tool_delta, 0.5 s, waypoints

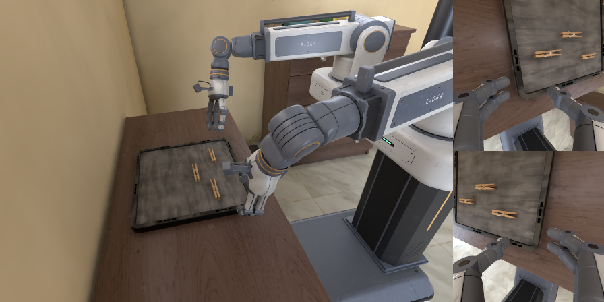R -45 427 757, -9 87 -48, -39 42 82, 56, tips 0 -37 146, 12 36 147, -12 36 147. L 29 427 444, -29 88 39, -1 -41 91, 56, tips 0 37 145, 12 -36 146, -12 -36 146. Camera 492, -2 57 82, 100 3 0

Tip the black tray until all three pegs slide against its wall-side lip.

R495509519500500500476t500512500i500488500m500488500 L497491520500500500477t500488500i500512500m500512500
